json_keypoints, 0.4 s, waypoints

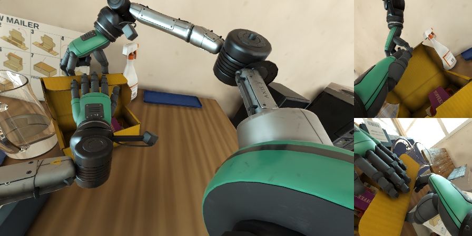R 637 -208 944, 12 -4 -99, 18 98 -2, 61, tips 15 9 124, 24 85 125, 6 85 125, -10 40 66, -21 40 59. L 532 -192 888, 66 -26 -70, -65 26 -71, 30, tips 55 -104 75, 27 -143 97, 4 -154 102, -18 -145 98, -40 -124 84. Base. Head -49 26. Camera 197 -69 1156, 43 -68 -60, -72 -66 23
{"right": {"points": [622.7, -202.8, 1063.3, 629.7, -247.5, 945.0, 644.4, -168.2, 943.4], "thumb": [15.2, 9.2, 124.4], "index": [23.7, 84.9, 125.2], "middle": [5.9, 85.0, 125.0], "ring": [-9.6, 40.2, 65.9], "little": [-21.5, 39.5, 59.3]}, "left": {"points": [452.1, -160.7, 972.3, 515.5, -185.3, 870.4, 547.8, -198.4, 905.8], "thumb": [55.2, -103.8, 74.6], "index": [26.9, -143.4, 96.8], "middle": [4.4, -153.5, 101.9], "ring": [-17.8, -144.9, 97.6], "little": [-40.0, -123.5, 84.3]}, "base": [0.0, 0.0, 0.000], "head": [-0.850, 0.450]}

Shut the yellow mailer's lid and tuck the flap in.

{"right": {"points": [607.2, -201.4, 1052.1, 616.9, -246.2, 934.1, 631.3, -166.6, 932.7], "thumb": [15.3, 9.1, 124.4], "index": [23.8, 85.0, 125.2], "middle": [5.8, 85.2, 125.0], "ring": [-9.7, 40.4, 66.1], "little": [-21.2, 39.6, 59.0]}, "left": {"points": [425.9, -147.8, 972.4, 479.2, -169.3, 864.2, 514.6, -183.7, 895.9], "index": [26.8, -142.8, 97.4], "middle": [4.4, -153.7, 101.8], "ring": [-17.9, -144.8, 97.7], "little": [-40.0, -122.2, 85.6]}, "base": [0.0, -0.1, 0.000], "head": [-0.849, 0.451]}
